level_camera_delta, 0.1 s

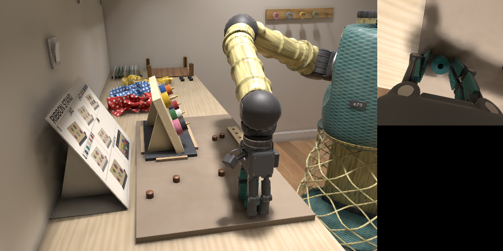R 147 442 605, 0 100 1, -16 -1 99, 55. Base. Camera 1262, -1 37 93, 100 2 0

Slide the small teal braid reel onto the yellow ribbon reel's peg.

R500500500500499500460 B500500500
